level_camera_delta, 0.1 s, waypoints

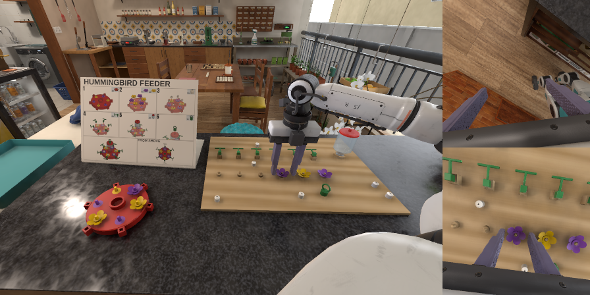R 198 401 459, 0 100 0, 100 0 -2, 51. L -494 159 -136, 0 100 0, 76 0 65, 128. Base. Head -40 34. Camera 437, 0 56 83, 100 0 0

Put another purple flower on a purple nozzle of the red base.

R500502500500499500500 L500500499 B500500500 E500500
